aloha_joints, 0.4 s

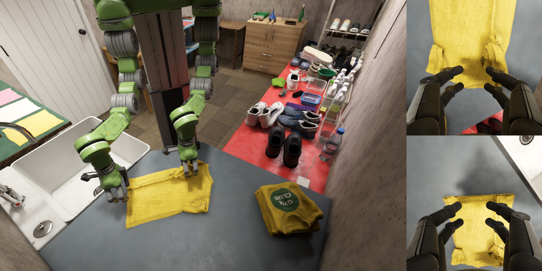R joints 19 7 63 37 127 138 -63, 546 -364 964, -1 0 -100, -99 15 1, 44, tips 19 -30 147, 18 30 147, -18 30 147, -18 -30 147. L joints -31 24 43 42 52 -136 76, 547 -91 972, 2 -4 -100, -99 11 -2, 40, tips 19 28 147, 18 -28 147, -18 -28 147, -18 28 147. Torso joints 761. Base. Camera 1034 -189 1621, -68 24 -69, 37 93 -5
[-0.542, 0.414, 0.750, 0.737, 0.914, -2.368, 1.324, 0.32, 0.019, 0.028, 0.147, 0.018, -0.028, 0.147, -0.018, -0.028, 0.147, -0.018, 0.028, 0.147, 0.340, 0.125, 1.108, 0.649, 2.219, 2.414, -1.108, 0.35, 0.019, -0.030, 0.147, 0.018, 0.030, 0.147, -0.018, 0.030, 0.147, -0.018, -0.030, 0.147, 0.761, 0.000, 0.000, 0.000]

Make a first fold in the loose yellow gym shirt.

[-0.547, 0.325, 0.822, 0.757, 0.879, -2.307, 1.559, 0.31, 0.019, 0.027, 0.147, 0.018, -0.027, 0.147, -0.018, -0.028, 0.147, -0.018, 0.028, 0.147, 0.340, 0.125, 1.109, 0.650, 2.218, 2.414, -1.108, 0.35, 0.019, -0.030, 0.147, 0.018, 0.029, 0.146, -0.018, 0.030, 0.147, -0.018, -0.029, 0.147, 0.761, 0.000, 0.000, 0.000]
